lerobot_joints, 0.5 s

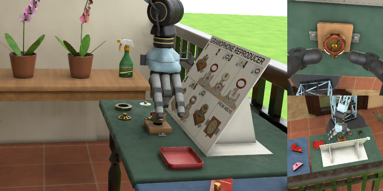R joints 12 44 -25 107 31 36 46, 604 -331 80, 0 1 -100, -22 -98 -1, 40, tips 0 -33 158, 30 124 157, 0 31 160, -30 124 157. Torso joints 480. Camera -1 -1462 453, 42 87 -26, 90 -42 5
{"j1.pos": 12.4, "j2.pos": 44.1, "j3.pos": -24.9, "j4.pos": 107.4, "j5.pos": 30.8, "j6.pos": 35.7, "j7.pos": 45.9, "grip.pos": 27, "thumb_x.pos": 0.0, "thumb_y.pos": -33.1, "thumb_z.pos": 157.9, "index_x.pos": 30.3, "index_y.pos": 124.3, "index_z.pos": 156.9, "middle_x.pos": 0.0, "middle_y.pos": 30.7, "middle_z.pos": 160.5, "ring_x.pos": -30.3, "ring_y.pos": 124.3, "ring_z.pos": 157.0, "t1.pos": 480.4}

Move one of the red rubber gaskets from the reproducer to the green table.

{"j1.pos": 12.9, "j2.pos": 45.2, "j3.pos": -24.1, "j4.pos": 107.3, "j5.pos": 31.5, "j6.pos": 34.4, "j7.pos": 45.4, "grip.pos": 26, "thumb_x.pos": 0.0, "thumb_y.pos": -32.4, "thumb_z.pos": 158.8, "index_x.pos": 30.3, "index_y.pos": 124.3, "index_z.pos": 156.9, "middle_x.pos": 0.0, "middle_y.pos": 30.8, "middle_z.pos": 160.4, "ring_x.pos": -30.3, "ring_y.pos": 124.4, "ring_z.pos": 157.8, "t1.pos": 480.3}
